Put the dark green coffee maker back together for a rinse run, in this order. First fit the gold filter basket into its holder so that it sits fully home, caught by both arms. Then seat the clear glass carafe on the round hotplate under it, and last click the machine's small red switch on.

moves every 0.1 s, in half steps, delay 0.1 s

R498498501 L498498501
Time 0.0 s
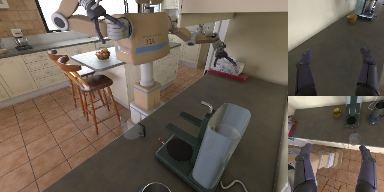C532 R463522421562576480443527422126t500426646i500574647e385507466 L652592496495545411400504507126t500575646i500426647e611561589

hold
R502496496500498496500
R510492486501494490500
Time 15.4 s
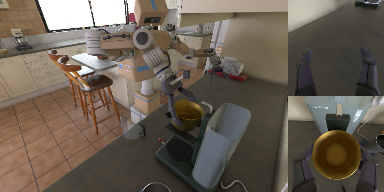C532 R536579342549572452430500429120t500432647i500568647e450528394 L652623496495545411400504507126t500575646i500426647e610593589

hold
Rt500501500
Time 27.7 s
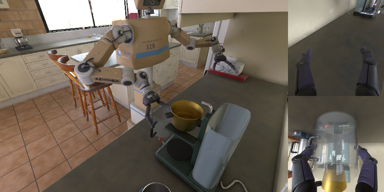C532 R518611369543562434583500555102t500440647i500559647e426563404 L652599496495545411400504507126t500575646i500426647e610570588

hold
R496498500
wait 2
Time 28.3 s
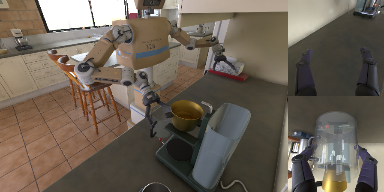C532 R517611369543562434583500555102t500440647i500559647e426563404 L652599496495545411400504507126t500575646i500426647e610570588

R526502462
R528502458
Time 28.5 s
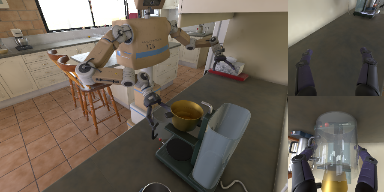C532 R520611366543562434583500555102t500440647i500559647e428564404 L652599496495545411400504507126t500575646i500426647e610570588

R526502459
R528500458
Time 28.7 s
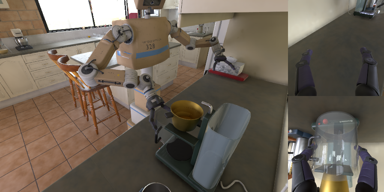C532 R523612361543562434583500555102t500440647i500559647e431565403 L652599496495545411400504507126t500575646i500426647e610570588

R526500459
R525500458
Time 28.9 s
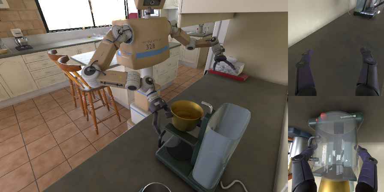C532 R526613356543562435583500555102t500440647i500559647e435567403 L652599496495545411400504507126t500575646i500426647e610570588

R525500458
R525502460
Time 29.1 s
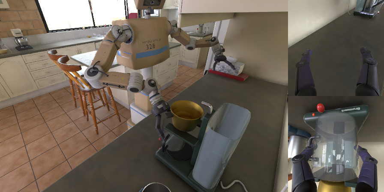C532 R529614351543562435583500555102t500440647i500559647e438568402 L652599496495545411400504507126t500575646i500426647e610570588

R519506471
R510506482
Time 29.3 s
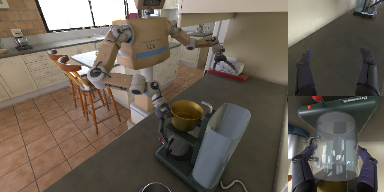C532 R532614347543562435583500555102t500440647i500559647e442568401 L652599496495545411400504507126t500575646i500426647e610570588

R503502493
hold
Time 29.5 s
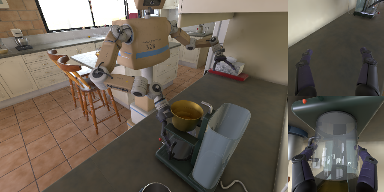C532 R534615344543562434583500555102t500440647i500559647e444569401 L652599496495545411400504507126t500575646i500426647e610570588

hold
hold
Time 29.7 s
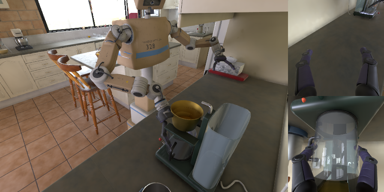C532 R534615344544562434583500555102t500440647i500559647e444569401 L652599497495545411400504507126t500575646i500426647e610570589

R498502501t500512502i500478501
Rt500501500i500500501
Rt500498500i500502500
Rt500496500i500504500
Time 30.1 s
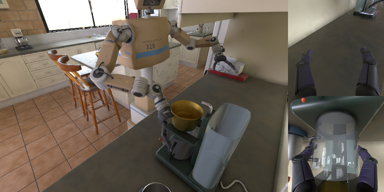C532 R534615344543562434583500555104t500439646i500559647e444569401 L652599496495545411400504507126t500575646i500426647e610570588

Rt500490500i500510500
Rt500489500i500514499
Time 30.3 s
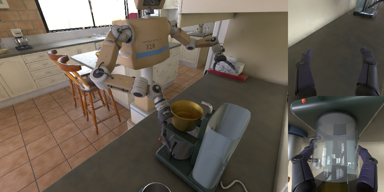C532 R534616344543562434583500555108t500437646i500561647e445569401 L652599496495545411400504507126t500575646i500426647e610570588

Rt500493500i500510499
Rt500496500i500504500
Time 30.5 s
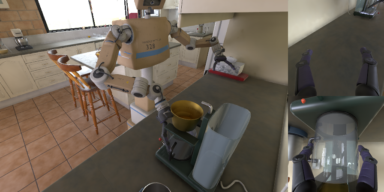C532 R534616344543562434583500555124t500429646i500570647e445569401 L652599496495545411400504507126t500575646i500426647e610570588

hold
hold
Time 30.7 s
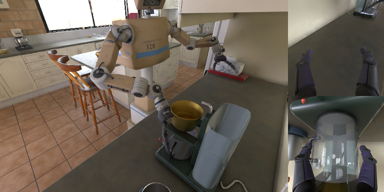C532 R534616344543562434583500555126t500426646i500575646e445569401 L652599496495545411400504507126t500575646i500426647e610570588

R491488508
R482476524
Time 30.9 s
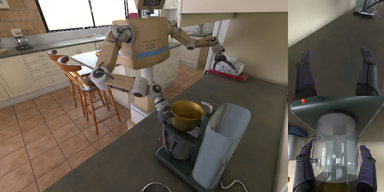C532 R534616344543562434583500555126t500425646i500574647e445569401 L652599496495545411400504507126t500575646i500426647e610570588

R473464539 L497496502
R468452549
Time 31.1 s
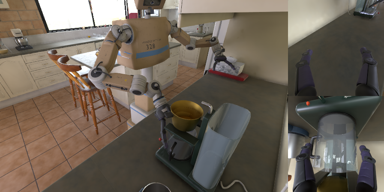C532 R532613347543562434583500555126t500425646i500574647e442568401 L652599496495545411400504508126t500575646i500426647e610570588

R464448554
R464448554
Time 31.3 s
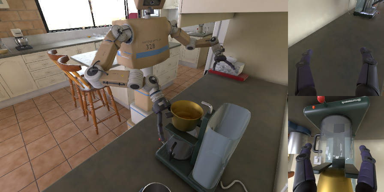C532 R528607353543562434583500555126t500425646i500574647e438567402 L652599497495545411400504508126t500575646i500426647e610570589

R469466556503500501500
R478502559505500504500
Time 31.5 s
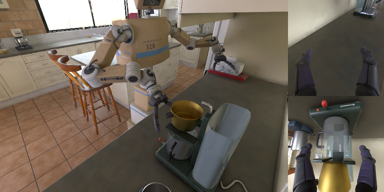C532 R525602359544561434583500555126t500425646i500574647e435565402 L652599497495545411400504507126t500575646i500426647e610570588

R490536559509500506500
R500558552510500508500e515524512
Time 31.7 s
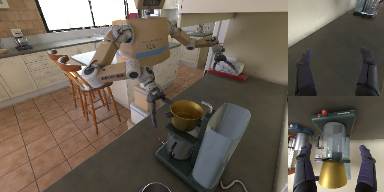C532 R523604365543563436583500555126t500425646i500574647e435566402 L652599496495545411400504507126t500575646i500426647e610570588

R509566540513500509500
R516564521516500511500
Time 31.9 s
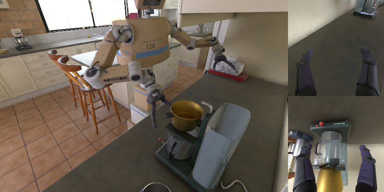C532 R523611371541567438583500555126t500425646i500574647e436569404 L652599496495545411400504507126t500575646i500426647e610570588

R522556505519500511500
R523538488516502511500
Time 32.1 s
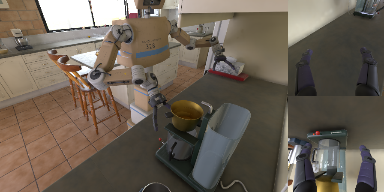C532 R526618372538573443583500555126t500425646i500574647e440572405 L652599496495545411400504507126t500575646i500426647e610570588

R517522486513500509500
R509508492508500505500
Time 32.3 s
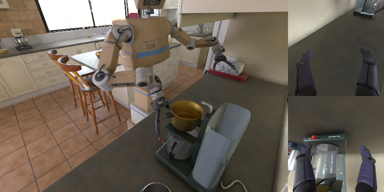C532 R528622370535577447584500555126t500425646i500574647e446574405 L652599496495545411400504507126t500575646i500426647e610570588

R501500497
hold
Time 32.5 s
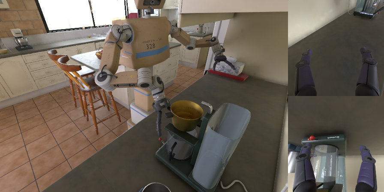C532 R529623370534579449584500555126t500425646i500574647e448574404 L652599496495545411400504507126t500575646i500426647e610570588

hold
hold
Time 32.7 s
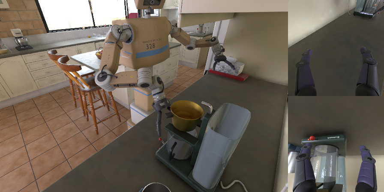C532 R529623370534579449584500555126t500425646i500574647e449574404 L652599497495545411400504507126t500575646i500426647e610570589

R500508500
R501520497
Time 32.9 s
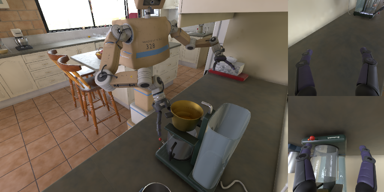C532 R529623370534579449584500555126t500425646i500574647e449574404 L652599497495545411400504507126t500575646i500426647e610570588

R499522498
R497518499
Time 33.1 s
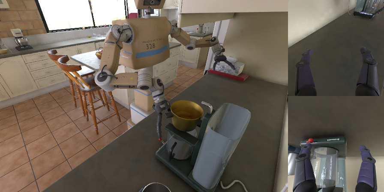C532 R529626369534579449584500555126t500425646i500574647e448574405 L652599497495545411400504507126t500575646i500426647e610570588

R497518499
R498520501t500501500
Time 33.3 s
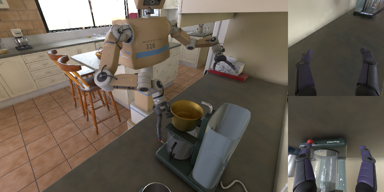C532 R529629369534579449584500555126t500425646i500574647e447574405 L652599497495545411400504507126t500575646i500426647e610570588

R498520501
R498518501
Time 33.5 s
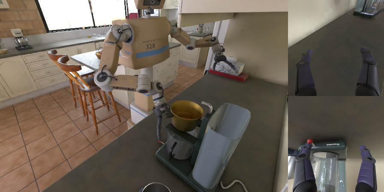C532 R530631369534579449584500555126t500425646i500574647e447575405 L652599497495545411400504507126t500575646i500426647e610570588

R496510500
Rt500501500
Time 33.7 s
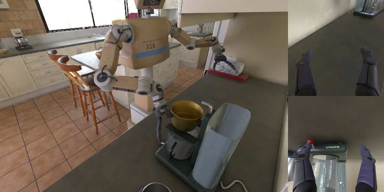C532 R530633369533579449584500555126t500425646i500574647e447575406 L652599496495545411400504507126t500575646i500426647e610570588

hold
hold
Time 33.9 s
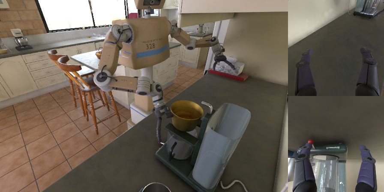C532 R529633369534579448584500555126t500426646i500574647e446575406 L652599497495545411400504507126t500575646i500426647e610570588

R498502501
hold
R498502501
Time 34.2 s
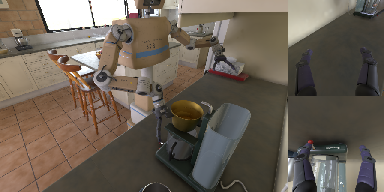C532 R529633369534579448584500555126t500425646i500574647e446575406 L652599497495545411400504507126t500575646i500426647e610570588

hold
hold
